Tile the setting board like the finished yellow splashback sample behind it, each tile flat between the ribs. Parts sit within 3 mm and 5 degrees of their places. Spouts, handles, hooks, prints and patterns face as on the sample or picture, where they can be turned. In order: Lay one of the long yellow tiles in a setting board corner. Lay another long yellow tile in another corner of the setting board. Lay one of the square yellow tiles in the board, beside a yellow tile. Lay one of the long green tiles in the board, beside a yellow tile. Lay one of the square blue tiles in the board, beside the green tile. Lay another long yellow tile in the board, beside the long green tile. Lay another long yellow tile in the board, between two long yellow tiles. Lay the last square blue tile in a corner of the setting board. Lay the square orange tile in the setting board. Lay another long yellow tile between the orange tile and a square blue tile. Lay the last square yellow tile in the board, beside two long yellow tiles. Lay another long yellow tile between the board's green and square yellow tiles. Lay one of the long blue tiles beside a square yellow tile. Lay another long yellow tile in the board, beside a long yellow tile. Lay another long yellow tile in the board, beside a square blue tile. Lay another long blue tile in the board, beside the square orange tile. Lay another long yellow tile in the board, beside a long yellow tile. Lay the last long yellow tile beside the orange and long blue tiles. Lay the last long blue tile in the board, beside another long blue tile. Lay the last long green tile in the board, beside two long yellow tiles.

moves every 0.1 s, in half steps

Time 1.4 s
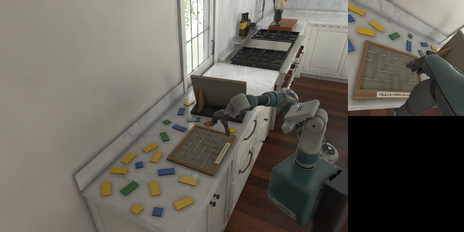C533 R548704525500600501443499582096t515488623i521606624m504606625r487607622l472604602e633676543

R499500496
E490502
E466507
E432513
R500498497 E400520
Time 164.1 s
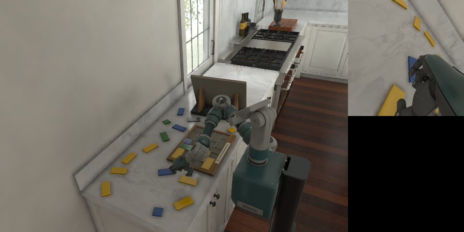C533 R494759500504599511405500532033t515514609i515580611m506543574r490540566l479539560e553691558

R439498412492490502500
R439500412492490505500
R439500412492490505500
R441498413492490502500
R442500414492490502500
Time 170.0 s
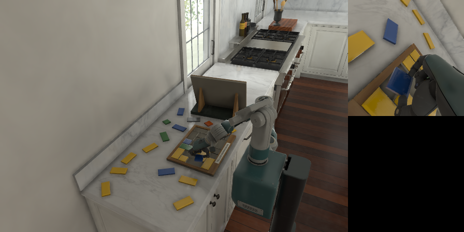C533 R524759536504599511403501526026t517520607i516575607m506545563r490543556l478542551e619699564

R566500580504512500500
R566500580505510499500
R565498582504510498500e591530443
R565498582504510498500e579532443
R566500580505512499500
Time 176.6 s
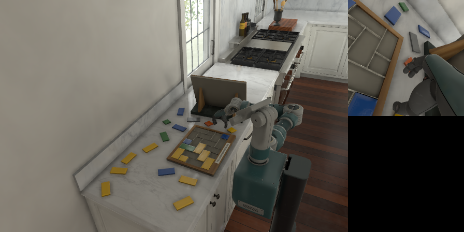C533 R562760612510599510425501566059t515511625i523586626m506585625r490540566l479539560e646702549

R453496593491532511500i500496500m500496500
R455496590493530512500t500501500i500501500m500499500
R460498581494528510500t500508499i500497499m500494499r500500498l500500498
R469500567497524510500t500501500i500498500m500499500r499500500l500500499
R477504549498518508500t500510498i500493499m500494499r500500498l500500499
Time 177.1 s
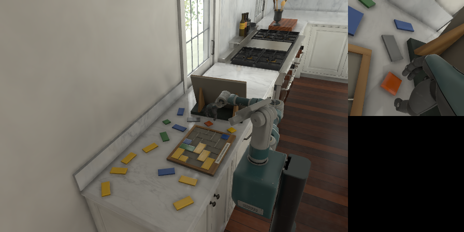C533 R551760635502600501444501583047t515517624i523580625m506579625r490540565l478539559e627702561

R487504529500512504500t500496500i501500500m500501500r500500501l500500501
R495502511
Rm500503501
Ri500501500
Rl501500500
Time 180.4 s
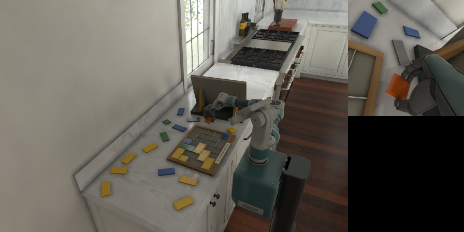C533 R547759626506600506434499575042t515517625i524574625m506574625r490540558l479540553e630702559

R497500428508470491500
R496500430510470492500r499501498l500501499
R496500432510472492500
R497502440509476494500
R498508452506482494500r500502499e516506489
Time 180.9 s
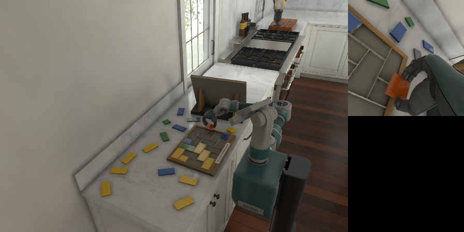C533 R546760609511598517417499555042t515517625i523574625m506574625r490542556l478542551e637701555

R499512467505486496500e511508493
R500510481
hold
hold
hold
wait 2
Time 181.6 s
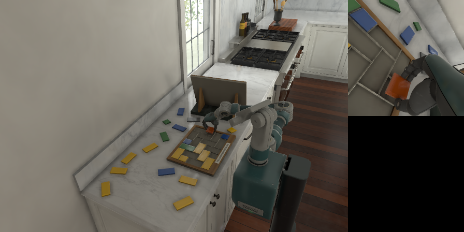C533 R546762605511597520413500550042t515517625i523574625m506574625r490543556l478542551e638702554

hold
R502496497
hold
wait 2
R503512499501502498500
R505522503
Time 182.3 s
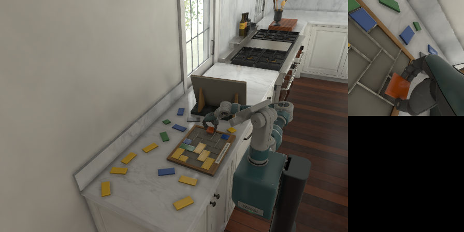C533 R547762605512597520414500551042t515517625i523574625m506574625r490543556l478542551e638702554

R504524500501502498500
R501518498
R499512495
R500508493
R500502493
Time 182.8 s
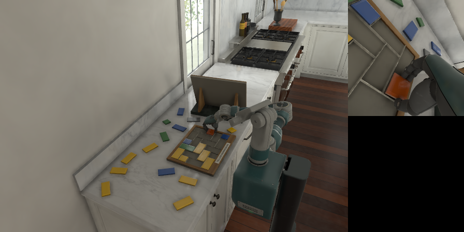C533 R547767606513597520414501551042t515517625i523574625m506574625r490543556l478542551e638702555

hold
R499498497
hold
Rt500508499i500497500m500497499
Rt500503500i500499500m500499500
R502496497t500499500i500501500m500501500
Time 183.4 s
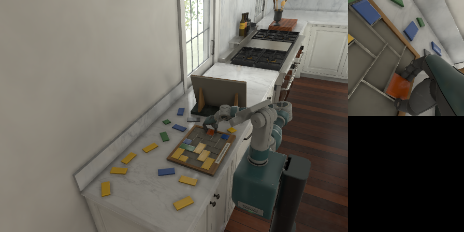C533 R547767605513597520414501551043t515516625i524574625m506575626r490543556l478542551e638702555

R500494496t500499500i500501500m500501500
R499492497t500498500i500502500m500502500
R499492497t500497500i500503500m500502500
R501490498i500504500m500504500r500498504l501498502
R502480497l501497503
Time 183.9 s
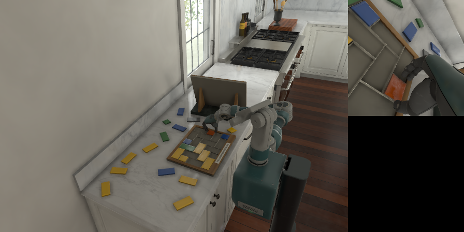C533 R547765605513597520414501551050t515513625i524578625m506579626r490542558l479540552e638702555

R502470497i500502500r500498507l500498505
R500468496r500500504
R500474496r500500502l500500503
R500484496t500501500r500500502
Rl501500502
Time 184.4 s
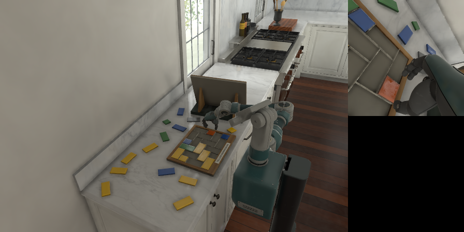C533 R547759605513597520414501551052t515513625i524580625m506580626r490541564l478539557e639702554

Rr500500502
Rr500500502l500500502
Ri500501500l500500501
Rt500497500i499504501m499496498
Rt500489500i497513501m499479488
Rt500481500i494519500m499467469
Rt500479498i494519497m500471460
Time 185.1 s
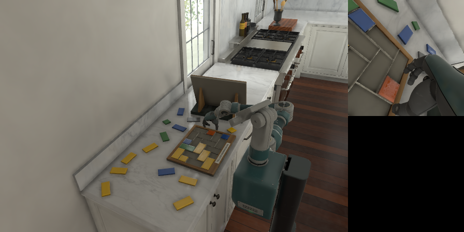C533 R547760605513597520414501551058t515502625i520594627m505557611r490541566l478539559e639702554

Rt500485498i495512497m501486468
Rm501498481
Rm501500491
hold
R498498496t500507501i499497501
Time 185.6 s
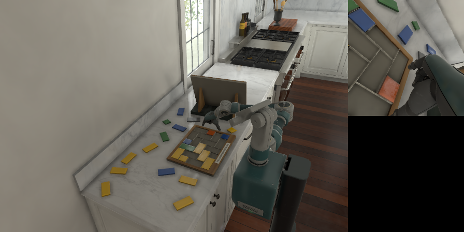C533 R547760605513597520414501551072t515488623i515606624m506544575r490541566l478539559e639702554

R484498492499502502500t500513502i499492502
R465498488499504502500t500514500i500488501
R442498484497506501500t500512495i500488499
R425498478496508502500t500511489i500490494
R409498473495508504500t500509486i500489486
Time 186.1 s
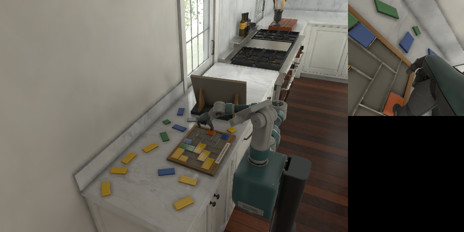C533 R536760602512598517417501555043t515508619i515588623m507543575r490541566l479539559e630703559

R403498472495510504500t500502494i500495492
R399498469495510504500t500502495i500497492
R398498471495510504500t500504497i500499501m500500499
R398498471494510506500t501507497i501496502m500500497r500500498l500501498e405500522
R399496469494510506500t500501500i500499500m499500500r500499500l501500500
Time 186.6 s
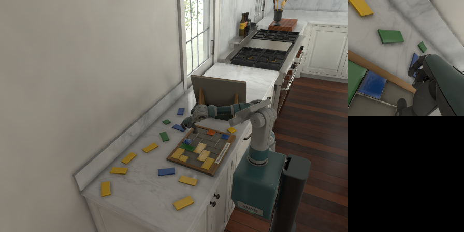C533 R508760595510599511422501562031t515516609i515581615m507544573r490541565l478539559e606705567

R399496469495510504500t500501501i500497497m500500499r500500499l501500500
R400498468495510504500t500502500i501496497m500500497r500500497l500500497
R399498469494510506500r500500497l501500497
R399498469496510507500m500500497r500500497l501500497
R399498469497512505500t500496500i499504499m500500504r500500502l500500502
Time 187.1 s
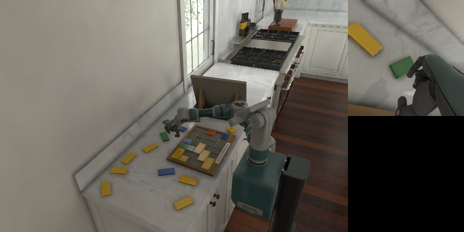C533 R481760588506600505428501570026t515518609i516576612m506544570r490540562l479539556e580706567

R399498469497512505500t500495500r500501503l500500502
R399498469496510507500
R404500470496510507500i500501499r500500502l500500502
R412504472497508505500
R421510476497508505500
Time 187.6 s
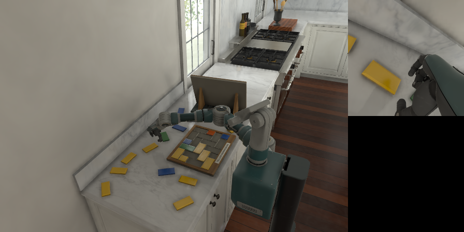C533 R454760580502600501435501576033t516514609i515580610m506544574r490541566l479539559e554707559

R447518484
R471524490501504503500
R491518495
hold
hold
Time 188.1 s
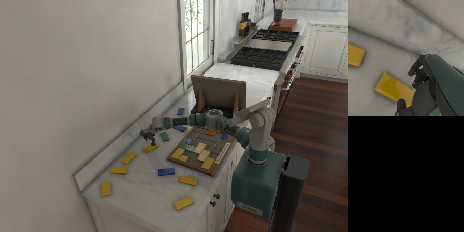C533 R446765578500600500438500578033t516514609i515580610m506544574r490541566l479539559e546709554

hold
R502524501
R502550504
R505556503
R504542500
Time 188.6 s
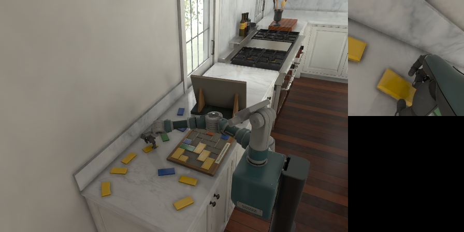C533 R447773579500600500437500578033t516514609i515580610m506544574r490541566l479539559e546713554

R503526499
R502514497
hold
R500504496
hold
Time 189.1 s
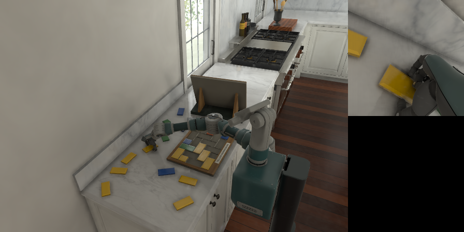C533 R447776580500600500437500578033t515514609i515580610m506544574r490541566l479539559e545715553

Ri500501501
Rt501503498i501497498
Rt501505497i501495498
Rt501505498
Rt500499500i501495500
R502498497t500503500i500498500
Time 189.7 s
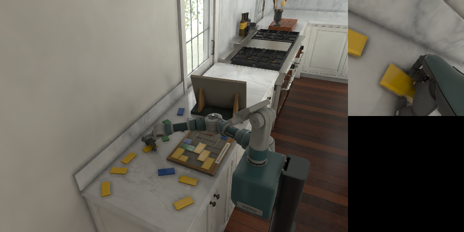C533 R447777580500600500437500578028t516517607i516576608m506544574r490540566l479539559e545715553

Rt500509498i501493498m500500497r500500498l500500498
Rt501515496i502489496r500500497
Rt501515496i502487495m500500497l501500497
R502494497i502486495m500500497r500500497
R502480497t501514496m500500497r500500497l501501498
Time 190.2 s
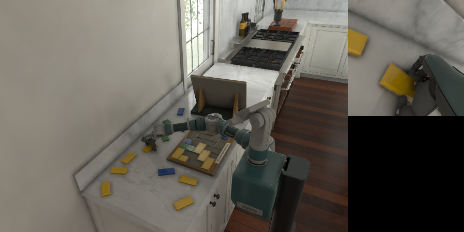C533 R447777579500600500437500578025t516519607i516575607m506544570r490540563l479539556e545715553

R502462497m500500497l501501498
R509440496m500500497r500500497l500500498
R522428499500498500500m500500497l500500498
R549432504503494499500m500500497r499501497l500500498
R577450507505492496500
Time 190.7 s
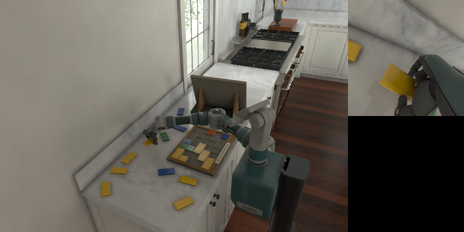C533 R452763580500600501436499577025t517520607i516575607m506544565r490541558l479540553e552708558

R594472510504490493500m500501498l500501498
R599490511503490495500
R601500510503490495500m500501498r500501499l500501499
R601500510504490493500
R601498510506490494500
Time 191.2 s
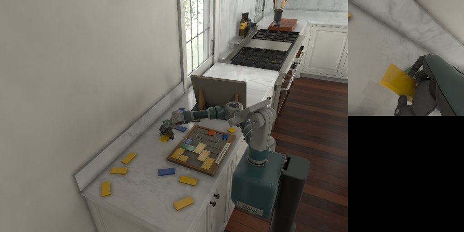C533 R478759584504600505429499571025t517520607i516575607m506545563r490542557l478541551e577706567

R601500510505490496500r500501499l500501500
R601500510503490495500
R601498510503490495500
R601498510506490494500
R601500510506490494500
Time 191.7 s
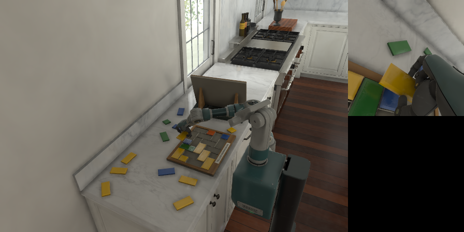C533 R505759587508599510423499564025t517520607i516575607m506545562r490543556l478542551e604705567

R600500509505490496500
R600498509505490496500
R601498510505490496500
R601498510505490496500
R601500510505490496500
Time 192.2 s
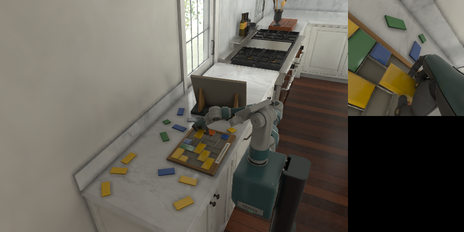C533 R532759591510598516417499556025t517520607i516575607m506545562r490543556l478542551e630703559

R599502511505490496500
R593506509505492496500e576496452
R577512507505492496500
R551522505
R527528502501498498500
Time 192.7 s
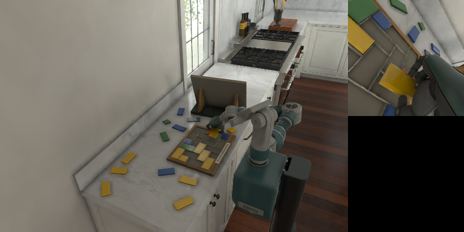C533 R554762593512597520413500550025t517520607i516575607m506545562r490543556l478542551e647701548

R510520499
hold
hold
hold
R501510498501498498500
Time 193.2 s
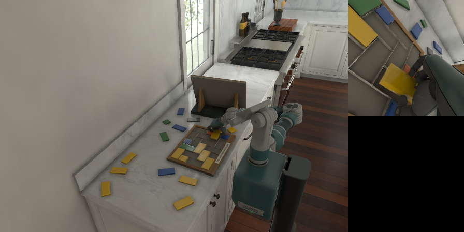C533 R555765594512597521413500550025t517520607i516575607m506545562r490543556l478542551e648701547

R502522501
R500524500
R501518498
R499512495
R498506492
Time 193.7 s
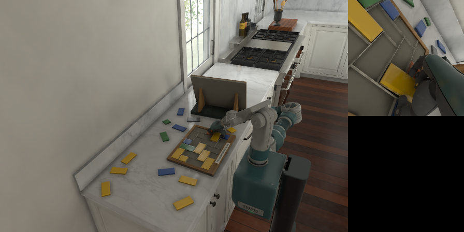C533 R555771594513597521413501549025t517520607i516575607m506545562r490543556l478542551e647701548

hold
R500500496501500498500
hold
R499498497
R499498497t500511497i502489497
Rt500504499i501496499
